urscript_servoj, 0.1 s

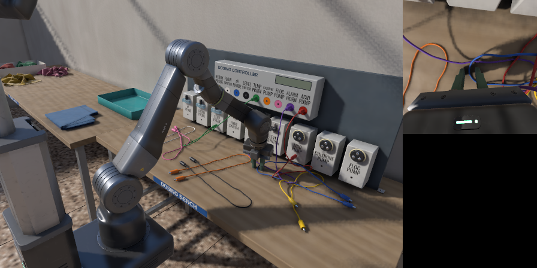R joints 10 42 81 8 43 -27, 619 -137 14, 25 6 -97, 21 -98 0, 24. Torso joints 395. Base. Camera -241 -637 615, 65 63 -43, 70 -71 1
servoj([0.1668, 0.7329, 1.4199, 0.1459, 0.7489, -0.4701])
rq_move(199)
set_torso([0.395])
set_base([0.000, 0.000, 0.0000])

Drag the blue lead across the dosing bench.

servoj([0.1667, 0.7343, 1.4196, 0.1461, 0.7492, -0.4699])
rq_move(255)
set_base([0.000, 0.000, -0.0001])
